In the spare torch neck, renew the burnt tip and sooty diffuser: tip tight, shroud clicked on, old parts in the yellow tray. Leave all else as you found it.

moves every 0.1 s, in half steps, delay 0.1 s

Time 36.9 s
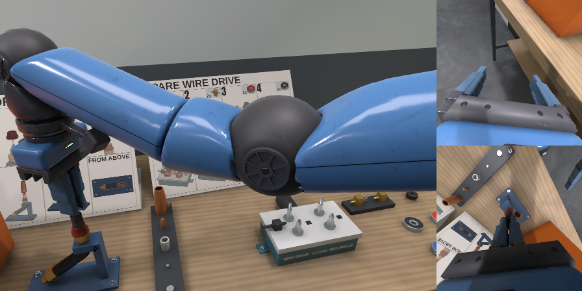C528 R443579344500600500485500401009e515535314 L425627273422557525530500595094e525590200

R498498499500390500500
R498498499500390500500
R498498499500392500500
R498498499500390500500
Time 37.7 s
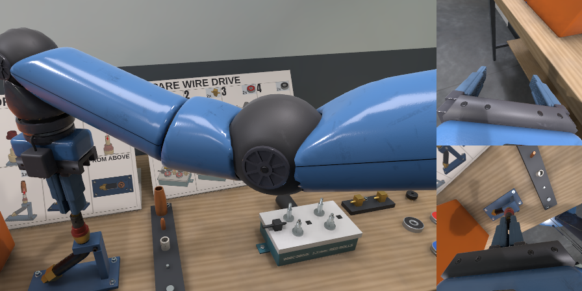C528 R443579344500600500600500495009e515535314 L425627273422557525530500595094e525590200

R498498499500390500500
R498498499500390500500
R498498499499416502500
R498498499499460502500
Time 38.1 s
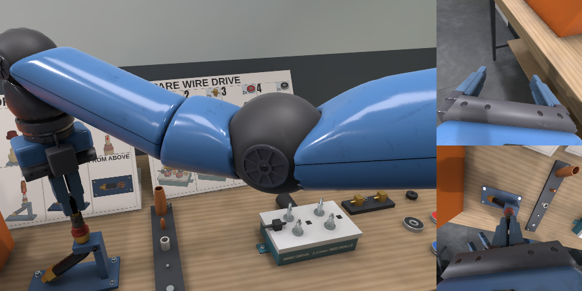C528 R443579344501600500571500571009e515534314 L425627273422557525530500595094e525590200

R500498500500490500500
hold
hold
hold
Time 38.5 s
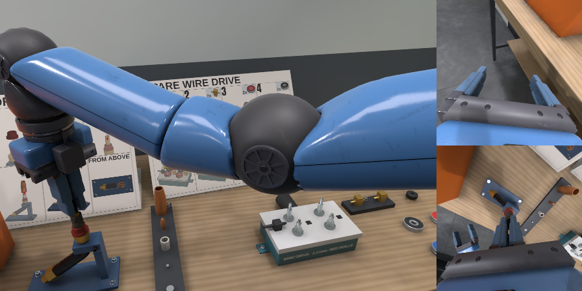C528 R443579344501600500557500582009e515535314 L425627273422557525530500595094e525590200

R498498499500500500515
R498498499500500500509
hold
hold
hold
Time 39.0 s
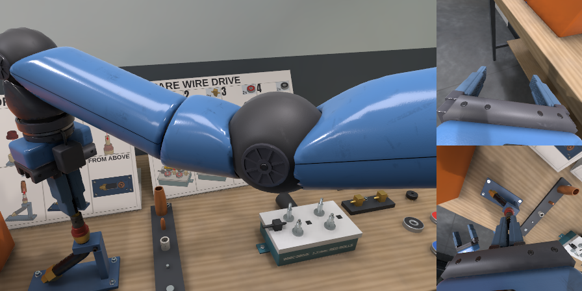C528 R443579344501600500557500582009e515534314 L425627273422557525530500595094e525590200

hold
R502500501500508500500
R502500501500546500500
R502500501502588501500
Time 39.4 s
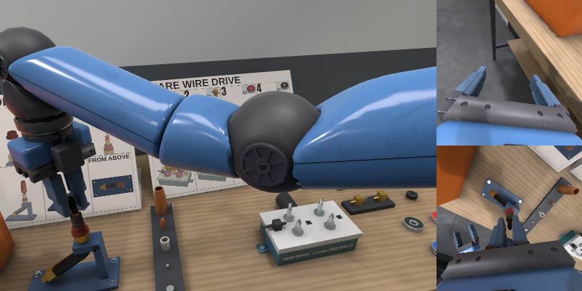C528 R442579344500600500559500581018e515534314 L425627273422557525530500595094e525590200

R501500498502606501500
R501500498500608500500
R500500500500610500500
R502500501500610500500
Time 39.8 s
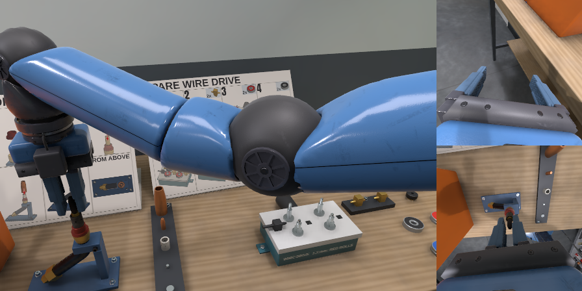C528 R442579344500600500599500510018e515535314 L425627273422557525530500595094e525590200

R502500501500610500500
R500500500500610500500
R500498500500610500500
R501498498500610500500
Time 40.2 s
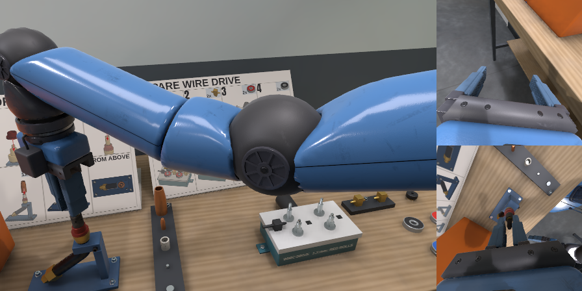C528 R442579344500600500574500433018e515535314 L425627273422557525530500595094e525590200

R500500500500610500500
R500500500500610500500
R502498501500610500500
R502498501500610500500
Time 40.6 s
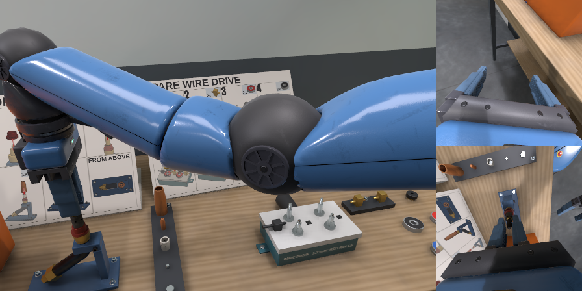C528 R442579344500600500511500401018e515535314 L425627273422557525530500595094e525590200

R500500500500610500500
R500500500500610500500
R501500498500610500500
R501500498502610501500
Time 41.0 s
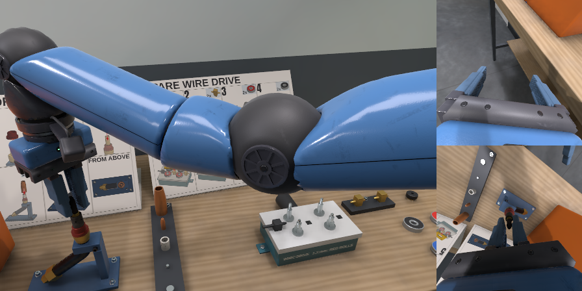C528 R442579344500600500433500426018e515535314 L425627273422557525530500595094e525590200

R500498500502610501500
R500498500500610500500
R502500501500610500500
R500500500500608500500
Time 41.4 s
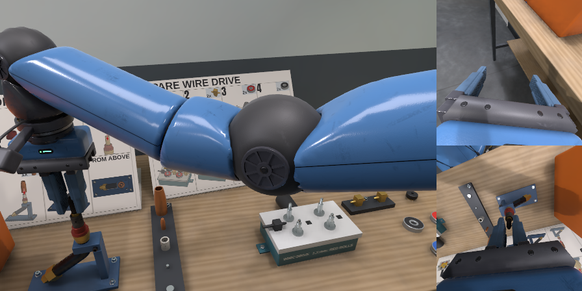C528 R442579344501600500401501510018e515535314 L425627273422557525530500595094e525590200

R500500500499608502500
R500498500499602502500
R502500501500564500500
R500500500500522500500
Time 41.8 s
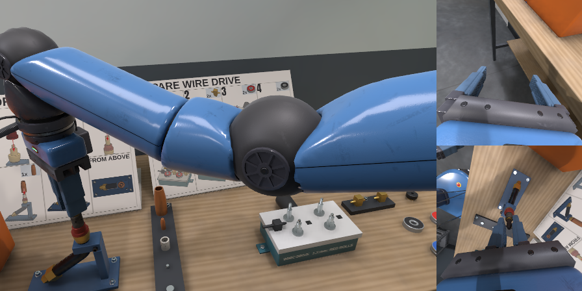C528 R443579344500600500431500572018e515535314 L425627273422557525530500595094e525590200

R500500500500504500500
hold
hold
R500498500500500500482
hold
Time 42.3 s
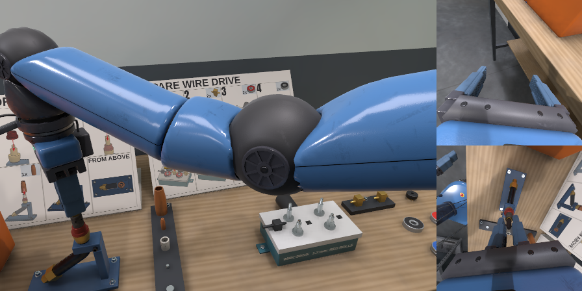C528 R443579344500600500439500579018e515535314 L425627273422557525530500595094e525590200

hold
R500500500
R500500500500492500500
R500500500500452500500
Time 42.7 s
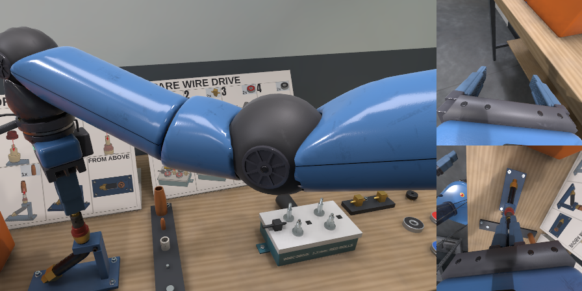C528 R443579344500600500439500579009e515535314 L425627273422557525530500595094e525590200

R500500500500412500500
R500500500500394500500
R500500500500390500500
R500500500500390500500
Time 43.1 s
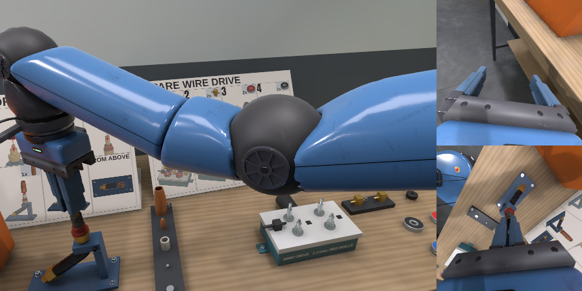C528 R443579344500600500406500535009e515535314 L425627273422557525530500595094e525590200

R500500500500390500500
R500500500500390500500
R500500500500392500500
R500500500500390500500
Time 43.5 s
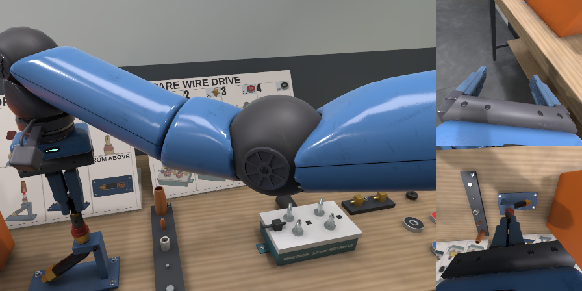C528 R443579344500600500411500454009e515535314 L425627273422557525530500595094e525590200

R500500500500390500500
R500500500500390500500
R500500500500390500500
R500500500500390500500
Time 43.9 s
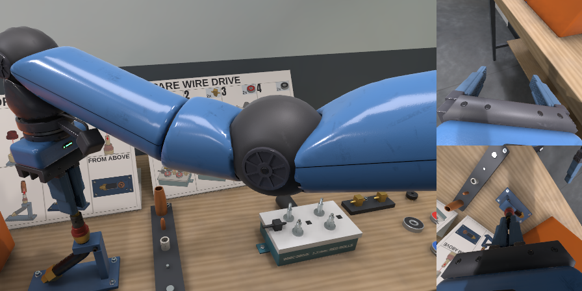C528 R443579344500600500475500403009e515535314 L425627273422557525530500595094e525590200

R500500500500390500500
R500500500500390500500
R500500500500390500500
R500500500500390500500
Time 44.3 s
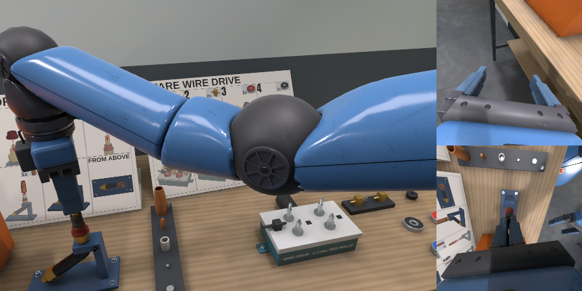C528 R443579344500600500555500417009e515535314 L425627273422557525530500595094e525590200

R500500500500390500500
R500500500500390500500
R500500500500392500500
R500500500500390500500
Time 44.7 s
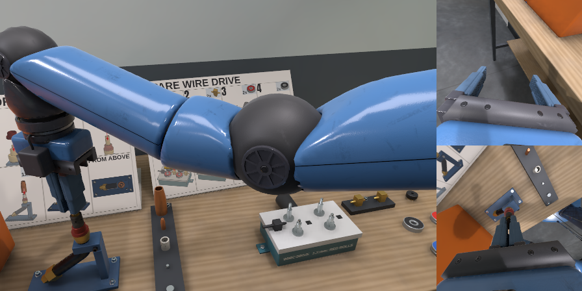C528 R443579344500600500599500485009e515535314 L425627273422557525530500595094e525590200

R500500500500390500500
R500500500500390500500
R500500500500398500500
R500500500500436500500
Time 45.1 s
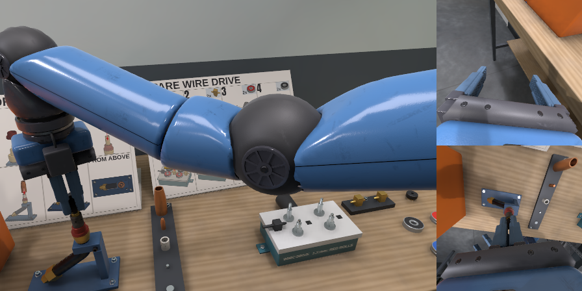C528 R443579344500600500577500563009e515535314 L425627273422557525530500595094e525590200

hold
hold
hold
R500500500500500500514
R500500500500500500509
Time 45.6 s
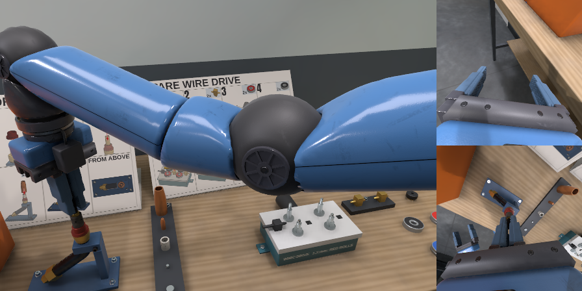C528 R443579344500600500557500582009e515535314 L425627273422557525530500595094e525590200

hold
hold
R500500500500524500500
R500500500500570500500
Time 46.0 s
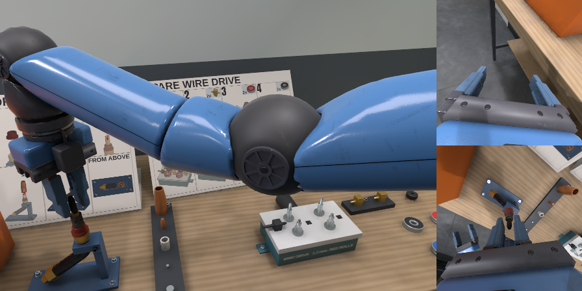C528 R443579344500600500557500582023e515535314 L425627273422557525530500595094e525590200

R500498500500600500500
R500498500500608500500
R500498500500610500500
R500500500502610501500
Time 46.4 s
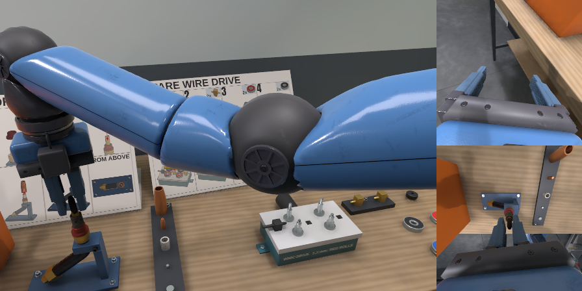C528 R442579344500600500598500521018e515535314 L425627273422557525530500595094e525590200

R500500500502610501500
R502500499500610500500
R502500501500610500500
R500500500500610500500
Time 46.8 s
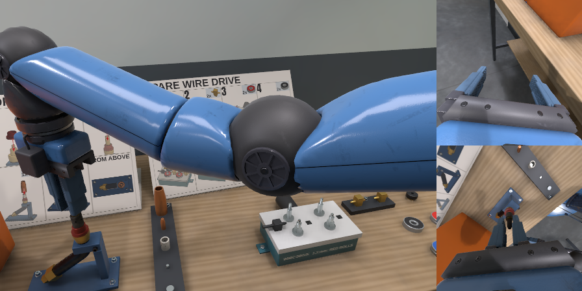C528 R443579344500600500586500450018e515535314 L425627273422557525530500595094e525590200

R500498500500610500500
R500498500500610500500
R500500500500610500500
R500500500500610500500
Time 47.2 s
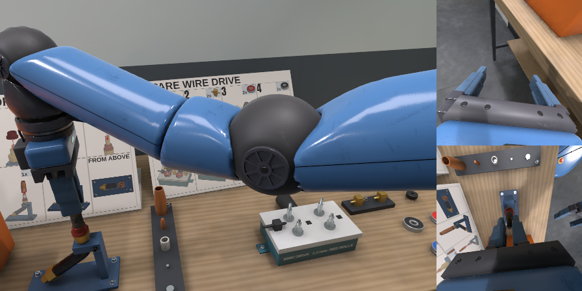C528 R442579344500600500521500402018e515535314 L425627273422557525530500595094e525590200

R500498500500610500500
R500498500500608500500
R501500498500608500500
R501500498502610501500
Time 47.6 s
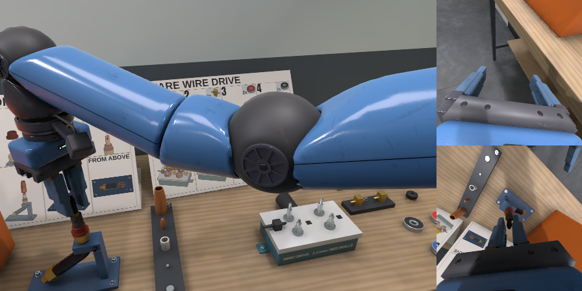C528 R442579344501600500434500425018e515534314 L425627273422557525530500595094e525590200

R500500500502610501500
R500498500499610502500
R500498500499610502500
R502500501500610500500
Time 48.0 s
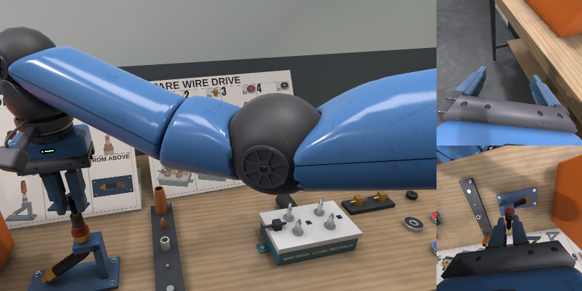C528 R442579344500600500401500489018e515535314 L425627273422557525530500595094e525590200

R502500501500610500500
R500500500500610500500
R500500500500586500500
R500500500500540500500
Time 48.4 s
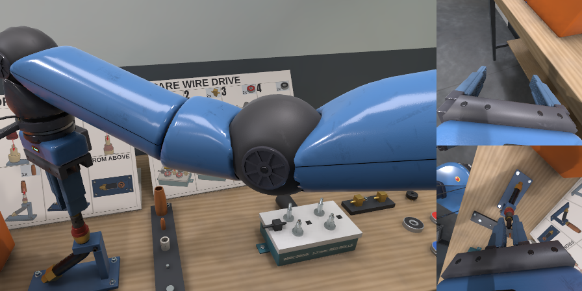C528 R443579344500600500425500566018e515535314 L425627273422557525530500595094e525590200

R500500500500510500500
hold
hold
R501498498500500500482
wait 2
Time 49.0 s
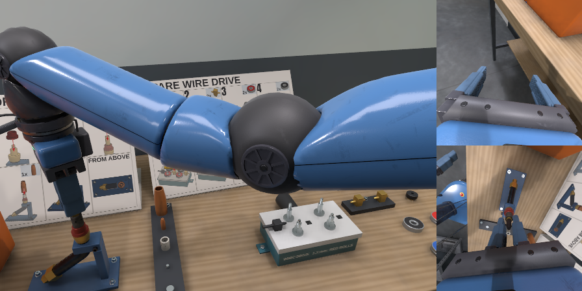C528 R442579344500600500439500579018e515534314 L425627273422557525530500595094e525590200

hold
hold
hold
R500500500500474500500
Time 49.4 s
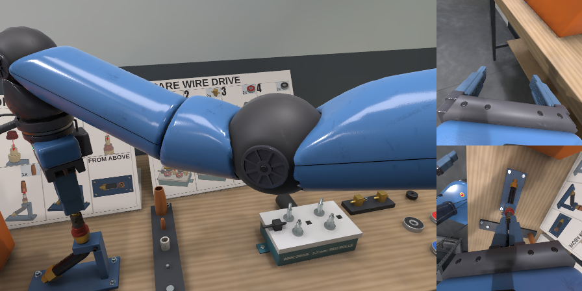C528 R442579344501600500439500579009e515535314 L425627273422557525530500595094e525590200

R500500500500430500500
R500500500500400500500
R500500500500392500500
R500500500500392500500
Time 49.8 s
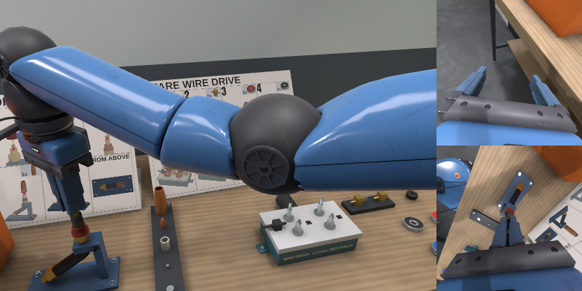C528 R443579344500600500410500544009e515535314 L425627273422557525530500595094e525590200

R500500500500390500500
R499500502500390500500
R499500502500390500500
R499500502500390500500
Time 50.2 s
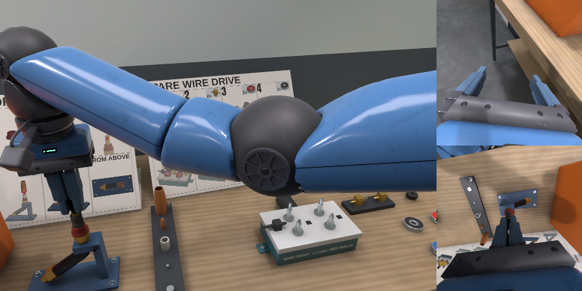C528 R443579344500600500407500464009e515535314 L425627273422557525530500595094e525590200

R499500502500390500500
R500500500500390500500
R498500499500390500500
R498500499500390500500
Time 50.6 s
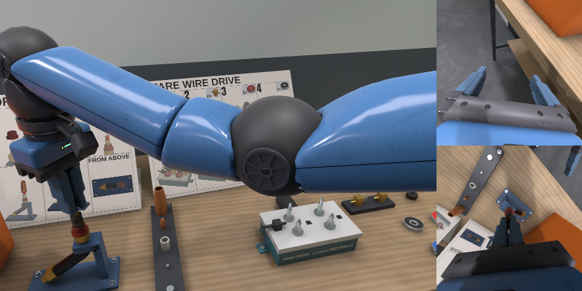C528 R443579344500600500475500403009e515535314 L425627273422557525530500595094e525590200

R498500499500390500500
R498500499500390500500
R498500499500390500500
R498500499500390500500
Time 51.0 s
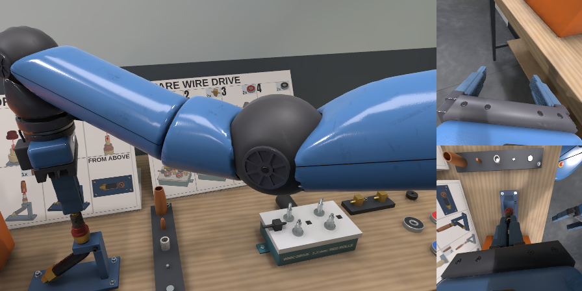C528 R443579344500600500546500411009e515535314 L425627273422557525530500595094e525590200

R498500499500390500500
R498500499500390500500
R498500499500390500500
R498500499500390500500
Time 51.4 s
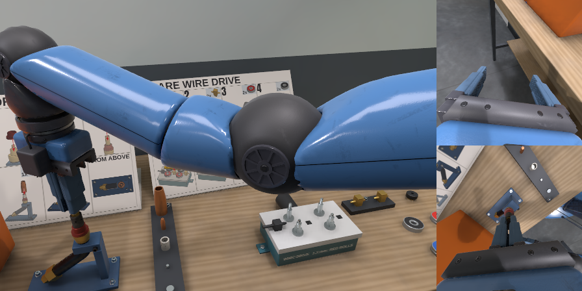C528 R443579344500600500597500475009e515534314 L425627273422557525530500595094e525590200

R498500499500390500500
R501500498500390500500
R501500498500392500500
R500498500500416500500
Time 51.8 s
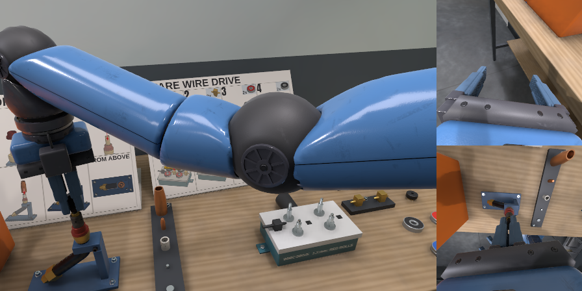C528 R442579344500600500584499555009e515535314 L425627273422557525530500595094e525590200

R500496500500458500500
R500492500
R500488500
R500488500
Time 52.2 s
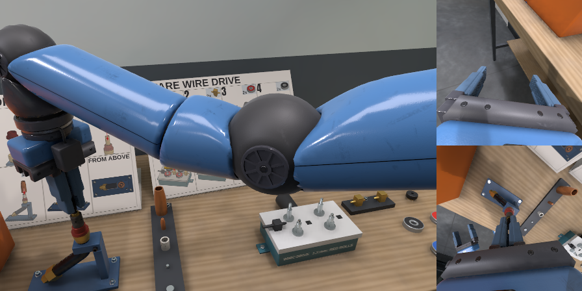C528 R442578344500600501556499583009e515534314 L425627273422557525530500595094e525590200

R500488500
R500488500
R500490500
hold
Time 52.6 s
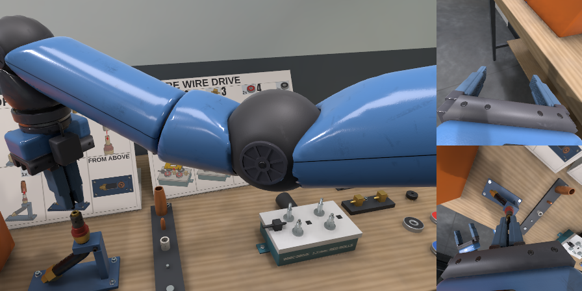C528 R442576344500600500557499582009e515533314 L425627273422557525530500595094e525590200

hold
hold
R512490502499502502500
R521480506501502504500
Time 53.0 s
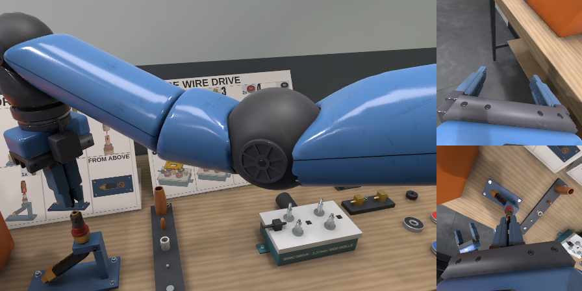C528 R443575344500600500557500582009e514533314 L425627273422557525530500595094e525590200

R526482512505502512500
R531488514510504522500
R540494518514506529500
R551492524516508530500
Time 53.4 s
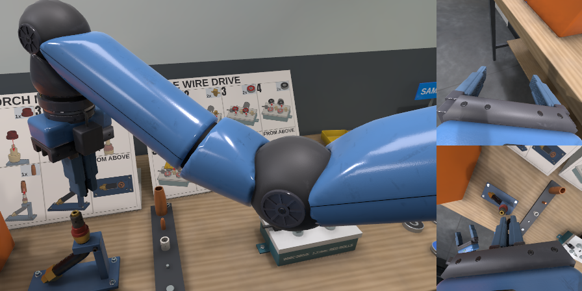C528 R449571346487599506559502581009e520546314 L425627273422557525530500595094e525590200

R567492533516512530500
R582494541517514528500
R592496549516516522500
R597498552514518517500
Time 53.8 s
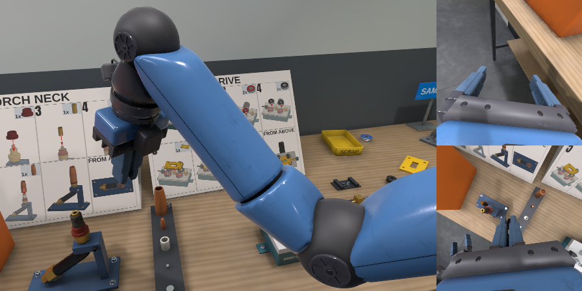C528 R465570354467592521565506576009e535566313 L425627273422557525530500595094e525590200

R597502554513520512500
R596504556512520508500
R597504560510522503500
R596506562508524502500
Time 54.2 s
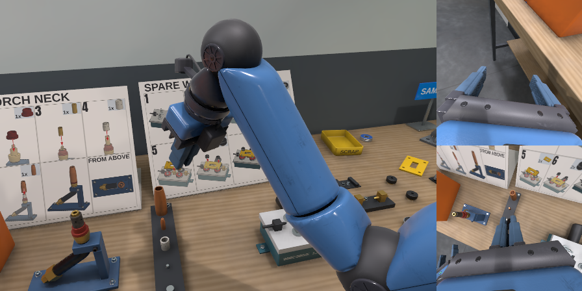C528 R489570367464586536576505564009e552579314 L425627273422557525530500595094e525590200

R596506562506526500500
R596506564504526499500
R595508566504528499500
R593510566506528500500
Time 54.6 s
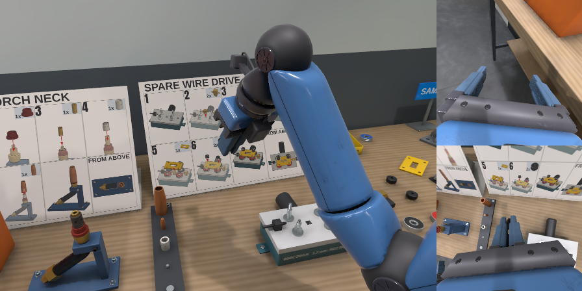C528 R507571379470585544586504551009e560582315 L425627273422557525530500595094e525590200

R590508569511526503500
R589506571519524506500
R588506575521524506500
R586508574521524506500
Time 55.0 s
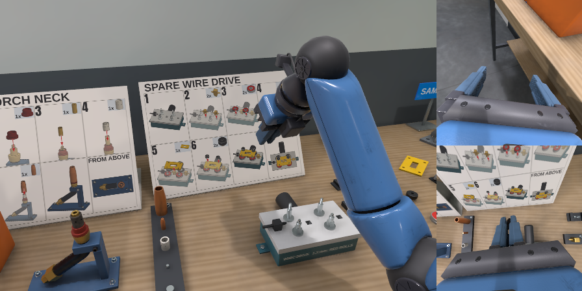C528 R527573394478579557594502534009e570585316 L425627273422557525530500595094e525590200

R586510576520522504500
R584510575520522502500
R581510577518520501500
R581512579515520500500
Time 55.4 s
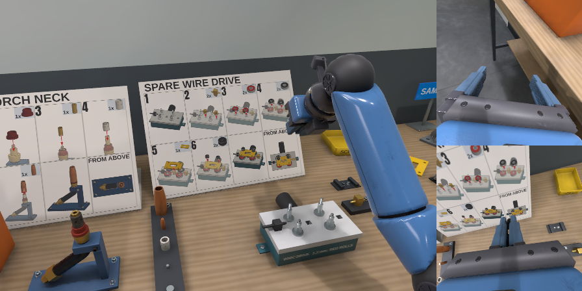C528 R546575410486569571598502518009e578588315 L425627273422557525530500595094e525590200

R583514579511518499500
R581516579505518497500
R576518579502518499500
R574518581502518499500
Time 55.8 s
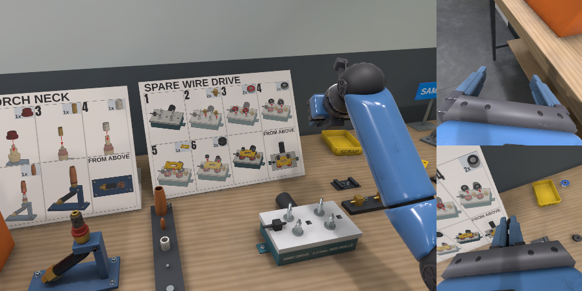C528 R565579428497565576600500504009e583587319 L425627273422557525530500595094e525590200

R571520582500516500500
R571522584500514500500
R569524583500514500500
R565526582500514500500
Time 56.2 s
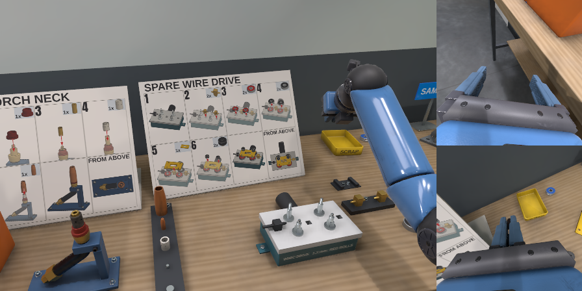C528 R581584446506565576600500492009e587582329 L425627273422557525530500595094e525590200

R563528584500512500500
R560532585502510499500
R552538578502508499500
R541542567500506500500
